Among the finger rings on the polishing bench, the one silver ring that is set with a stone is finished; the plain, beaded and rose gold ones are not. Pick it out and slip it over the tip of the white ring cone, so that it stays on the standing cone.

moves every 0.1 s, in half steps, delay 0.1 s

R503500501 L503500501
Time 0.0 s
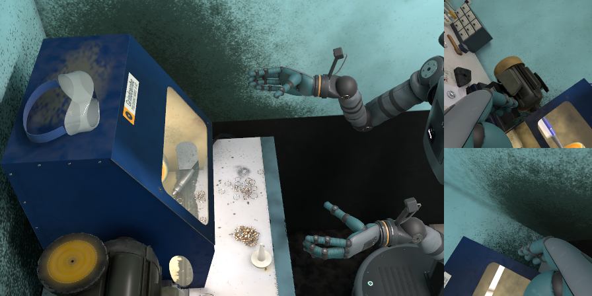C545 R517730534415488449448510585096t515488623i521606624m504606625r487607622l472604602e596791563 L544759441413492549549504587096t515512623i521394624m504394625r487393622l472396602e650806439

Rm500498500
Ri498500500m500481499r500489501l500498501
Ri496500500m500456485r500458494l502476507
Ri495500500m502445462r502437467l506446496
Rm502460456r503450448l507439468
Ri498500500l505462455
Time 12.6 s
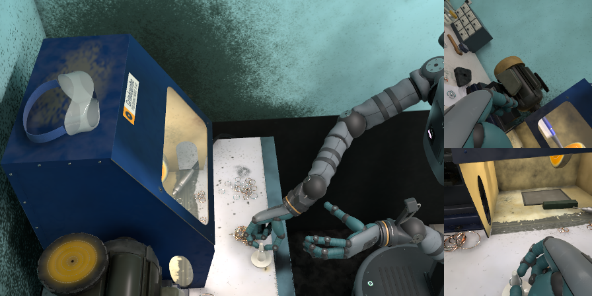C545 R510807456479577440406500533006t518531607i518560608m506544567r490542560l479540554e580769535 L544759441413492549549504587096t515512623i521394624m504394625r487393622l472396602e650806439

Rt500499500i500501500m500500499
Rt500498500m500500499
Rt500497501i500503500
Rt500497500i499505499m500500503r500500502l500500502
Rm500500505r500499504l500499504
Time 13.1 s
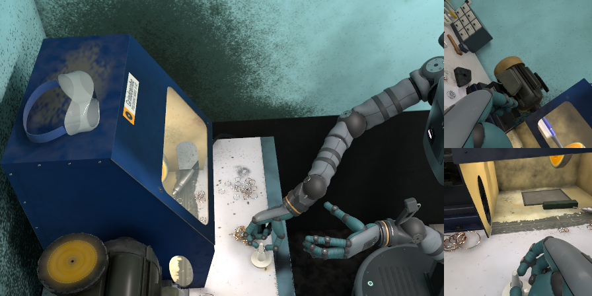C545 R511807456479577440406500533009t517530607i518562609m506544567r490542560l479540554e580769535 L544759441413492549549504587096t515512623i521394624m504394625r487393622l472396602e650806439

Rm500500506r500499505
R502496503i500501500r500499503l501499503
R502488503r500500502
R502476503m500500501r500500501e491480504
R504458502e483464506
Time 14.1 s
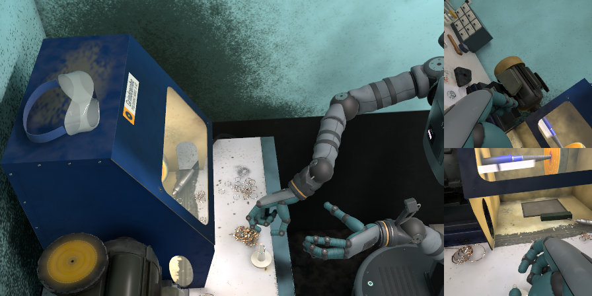C545 R514790458477574437406500533013t518528606i517566608m506544574r490540566l479539559e574758543 L544759441413492549549504587096t515512623i521394624m504394625r487393622l472396602e650806439

R543478520494500502500
R531488516496500500500
R518494510
hold
hold
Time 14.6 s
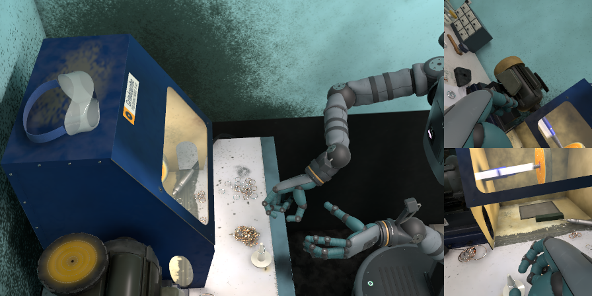C545 R524785462476571433406500534013t518528606i517566608m506544574r490540566l479539559e574758551 L544759441413492549549504587096t515512623i521394624m504394625r487393622l472396602e650806438

hold
hold
hold
hold
hold
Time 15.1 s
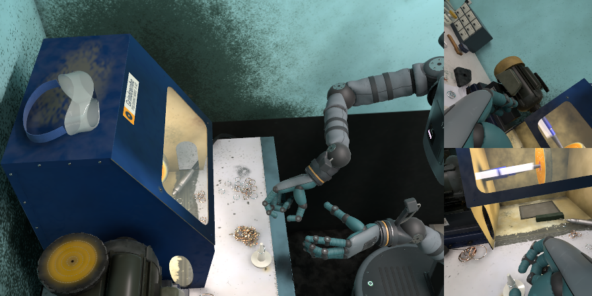C545 R524784462476571433406500534013t518528606i517566608m506544574r490540566l479539559e574758551 L544759441413492549549504587096t515512623i521394624m504394625r487393622l472396602e650806439

hold
hold
hold
hold
hold
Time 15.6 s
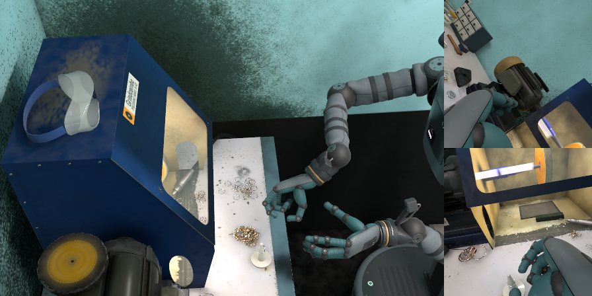C545 R524784462476571433406500534013t518528606i517566608m506544574r490540566l479539559e574758551 L544759441413492549549504587096t515512623i521394624m504394625r487393622l472396602e650806439

done
